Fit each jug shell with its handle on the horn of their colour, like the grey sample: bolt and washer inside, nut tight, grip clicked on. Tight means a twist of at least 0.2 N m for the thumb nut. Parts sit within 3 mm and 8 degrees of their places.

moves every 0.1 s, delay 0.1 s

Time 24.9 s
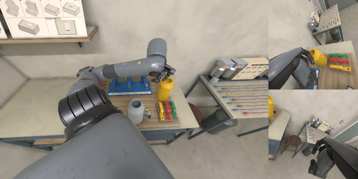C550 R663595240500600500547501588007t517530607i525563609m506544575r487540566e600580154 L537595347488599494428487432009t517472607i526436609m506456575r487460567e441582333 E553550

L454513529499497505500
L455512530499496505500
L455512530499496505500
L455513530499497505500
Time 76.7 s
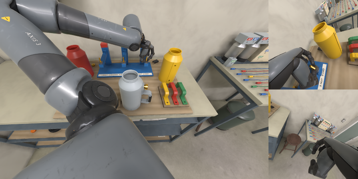C550 R663550240500600500546501589007t517530607i525563609m506544575r487540566e611559164 L522578374501600501432501427008t518472608i525439609m506456565r487458558e428510312 E553550

Lt500502500
Lt500503500i500497500
Lt500506500i501492500m500500504r500501503
Lt500504500m500500506r500501505
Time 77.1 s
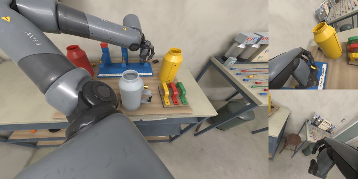C550 R663550240500600500546501589007t517530607i525563609m506544575r487540566e612559164 L522578374501600501432501427013t517475608i526435609m506456566r487458559e428510312 E553550

Lt500502500m500500506r500501506
L500499500m500500505r500501505
L500495500m500500504r500500504
L500489500r500500502
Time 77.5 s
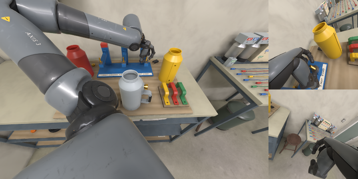C550 R663550240500600500546501589007t517530607i525563609m506544575r487540566e612559164 L522577374502600501432502427018t517477608i526430609m506456574r487460565e428510312 E553550

L500481500r500500501
L500477500
L499479500
L499486500
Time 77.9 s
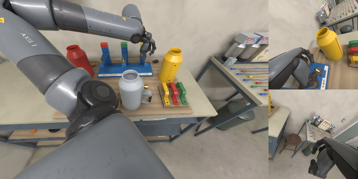C550 R663550240500600500546501589007t517530607i525563609m506544575r487540566e611559164 L522569374502600501432502427018t517477608i526430609m506456575r487460566e427510310 E553550

L500493500
L500498500
hold
hold
L499499498501502500500t500501500i500499500
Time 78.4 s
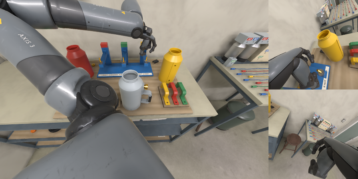C550 R663550240500600500546501589007t517530607i525563609m506544575r487540566e611559164 L522567374502600501432502427018t517477608i526430609m506456575r487460566e426510310 E553550

L498499497501505499500
L496499493501509499500i500499500
L494499490502514500500
L493499488503517500500
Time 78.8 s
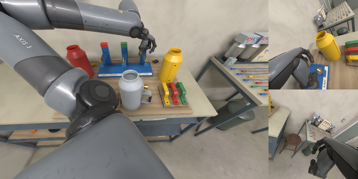C550 R663550240500600500546501589007t517530607i525563609m506544575r487540566e611559164 L520567372502600503423504437019t517478608i526429609m506456575r487460566e424510307 E553550

L492501487503518500500
L492505486503518500500
L492508486503519500500
L492509487503519500500
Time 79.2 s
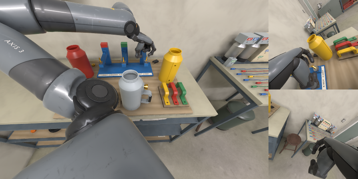C550 R663550240500600500546501589007t517530607i525563609m506544575r487540566e612559164 L517568366504600508409507460019t517478608i526429609m506456575r487460566e420513302 E553550

L492510487504519501500
L491513486504519501500
L491517486503519501500
L492525487503519502500
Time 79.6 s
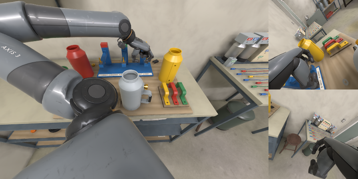C550 R663550240500600500546501589007t517530607i525563609m506544575r487540566e612559164 L514574360506599512401507488019t517478608i526429609m506456575r487460566e417518300 E553550

L492534487504519502500
L492543487504518502500
L492548487504517502500
L493547488503516502500
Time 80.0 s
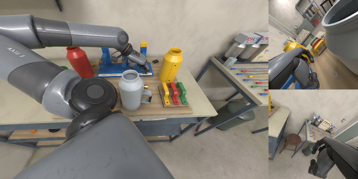C550 R663550240500600500546501589007t517530607i525563609m506544575r487540566e612559164 L510592355506598517401504515019t517478608i526429609m506456575r487460566e416520301 E553550

L494542490503514502500
L496532494502509501500
L498520496501505501500
L499509498
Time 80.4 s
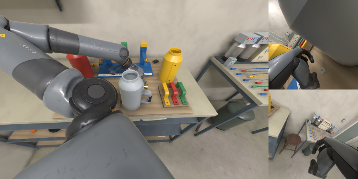C550 R663550240500600500546501589007t517530607i525563609m506544575r487540566e612559164 L509606352507598519404501529019t517478608i526429609m506456575r487460566e418520306 E553550

hold
hold
hold
L500502501
L500505501
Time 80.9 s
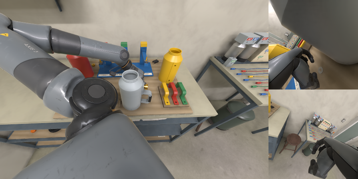C550 R663550240500600500546501589007t517530607i525563609m506544575r487540566e612559164 L509607352507598519404501530019t517478608i526429609m506456575r487460566e418520307 E553550

L500510501
L500514500
L500515500501500500500
L500514500
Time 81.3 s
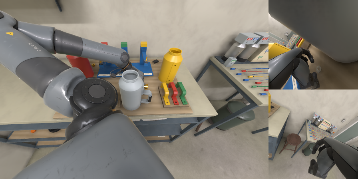C550 R663550240500600500546501589007t517530607i525563609m506544575r487540566e612559164 L509612352507598519404501530019t517478608i526429609m506456575r487460566e420520310 E553550

L500510500
L500505500
hold
L499501500
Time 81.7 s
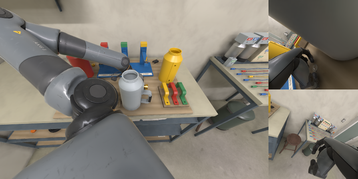C550 R663550240500600500546501589007t517530607i525563609m506544575r487540566e611559164 L509615352507598520404501530019t517478608i526429609m506456575r487460566e421520311 E553550

Lt500497500i500502501
Lt500495500i500505501
Li500505500
Li500505500
Lt500498500i500505500
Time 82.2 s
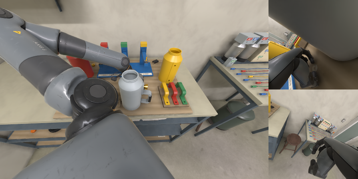C550 R663550240500600500546501589007t517530607i525563609m506544575r487540566e611559164 L509615352507598520404501530012t517474608i526434609m506456575r487460566e421520311 E553550

Li500505500
Lt500498500i500505500
Lt500497500i500505500
Li500505500
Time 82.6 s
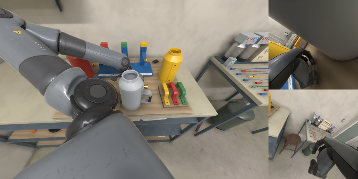C550 R663550240500600500546501589007t517530607i525563609m506544575r487540566e611559164 L509615352507598520404501530008t517472608i525438609m506456575r487460566e421520311 E553550

Lt500500499i500502499
Lt501497498i500503498m500500497r500500497
hold
Lt501495498i500504498m500500497r500500497
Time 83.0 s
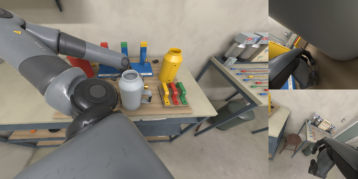C550 R663550240500600500546501589007t517530607i525563609m506544575r487540566e612559164 L509615352507598520404501530008t517472608i525439609m506456573r487460564e421520311 E553550

Lm500500497r500500497
Lm500500497r500500497
Lm500500497r500500497
hold
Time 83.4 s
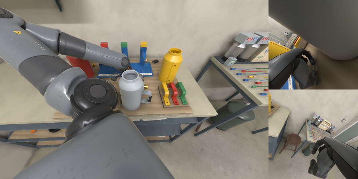C550 R663550240500600500546501589007t517530607i525563609m506544575r487540566e611559164 L509615352507598520404501530008t517472608i525438609m506456569r487460560e421520311 E553550

L500500500m500500497r500499498
L500497500
L500491501
L498480502500502500500
L496469503500504500500t501497499i500504499r500499500
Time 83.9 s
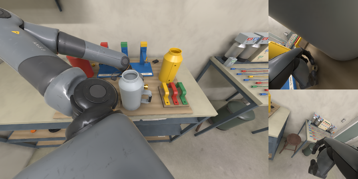C550 R663550240500600499546501589007t517530607i525563609m506544575r487540566e611559164 L508613352507598520405500530008t517472608i525438609m506456566r487459559e419520309 E553550

L493459506500506500500i500503499m500500501r500500501
L490452510500508500500i500504499e489512486
L489448512499510500500
L488447514499512500500t500496498
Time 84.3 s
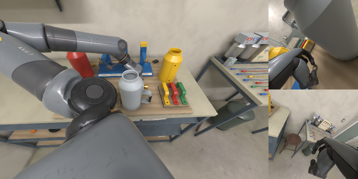C550 R663550240500600500546501589007t517530607i525563609m506544575r487540566e612559164 L505594356509598520408500539008t518472608i525439609m506456567r487459560e415524303 E553550

L486449515499513500500m500500499r500499499
L485452516499514501500i500505497
L483460518500516501500
L482470520500518500500m500499499r500500499
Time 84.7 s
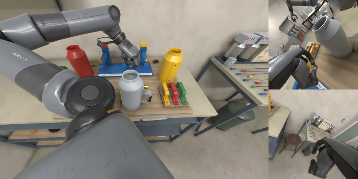C550 R663550240500600500546501589007t517530607i525563609m506544575r487540566e612559164 L499573361512598517418500557008t517472608i525439609m506456566r487458559e416526307 E553550

L481481521500518500500
L481490521500517500500
L485500517500514500500
L490506511500510501500
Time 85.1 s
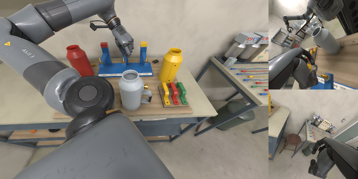C550 R663550240500600500546501589007t517530607i525563609m506544575r487540566e612559164 L491566370517598514435501576009t517472608i525438609m506455565r487458558e420526314 E553550

L494508505500505501500i500504498
L498507502t501498499m500501501r500500501
Lm500501502r500501502
hold
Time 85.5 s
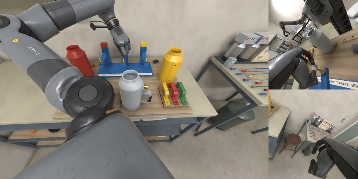C550 R663550240500600500546501589007t517530607i525563609m506544575r487540566e612559164 L489569372517598513440500580008t517472608i525438609m506456566r487458559e421526315 E553550

Lm500500502
hold
hold
L500501500
L500503500
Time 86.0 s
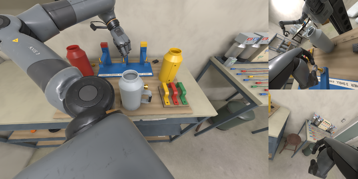C550 R663550240500600500546501589007t517530607i525563609m506544575r487540566e612559164 L489569372517598513440500580008t517472608i525439609m506456568r487459560e421526315 E553550

L500505500500500501500
L500507500
L500510499
L500512499
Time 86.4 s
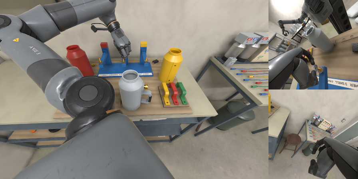C550 R663550240500600500546501589007t517530607i525563609m506544575r487540566e611559164 L489572372516598513440499580008t517472608i525439609m506456568r487459560e421526315 E553550

L500513500
L500513500
L500510500
L500506500
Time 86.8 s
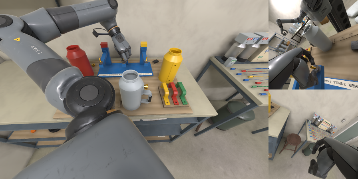C550 R663550240500600500546501589007t517530607i525563609m506544575r487540566e612559164 L489577372516598513440499580008t517472608i525439609m506456568r487459560e421526315 E553550

hold
hold
hold
Lt501499499i500502499
Lt500501500i500501500
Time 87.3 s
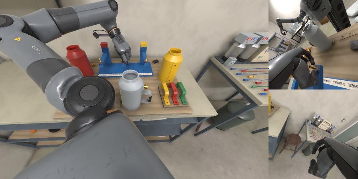C550 R663550240500600500546501589007t517530607i525563609m506544575r487540566e612559164 L489578372516598513440499580008t517472608i525439609m506456568r487459560e421526315 E553550

Li500499500
Lt500502500i500498500
Lt500503500i501495500m500500501r500500501
Lt500505500i501492500m500500503r500501503
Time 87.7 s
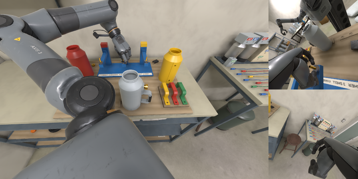C550 R663550240500600500546501589007t517530607i525563609m506544575r487540566e612559164 L489578372516598513440499580011t517474608i525436609m506456568r487459560e421526315 E553550

Lt500503500m500500505r500501505
Lm500500505
Li500499500r500500503
Lr500500502
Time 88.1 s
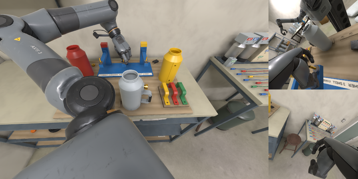C550 R663550240500600500546501589007t517530607i525563609m506544575r487540566e612559164 L489578372516598513440499580018t517477608i526430609m506456574r487460565e421526315 E553550

L499497499m500500501
L498493499
L498486498
L497479497
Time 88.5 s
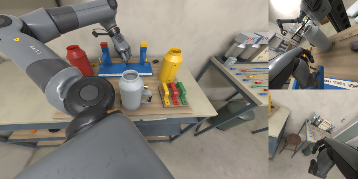C550 R663550240500600500546501589007t517530607i525563609m506544575r487540566e612559164 L488575371516598513440499580018t517477608i526430609m506456575r487460566e420526315 E553550

L497478497
L498483498
L499490499
L499496500
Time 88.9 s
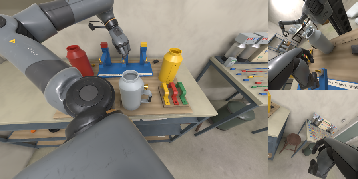C550 R663550240500600500546501589007t517530607i525563609m506544575r487540566e612559164 L487568371516598513440499580018t517477608i526430609m506456575r487460566e420526314 E553550

hold
L500500500
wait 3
Lt513493503i501493503m500500505r500500502
Lt535476501i503470508m500489531r500501515
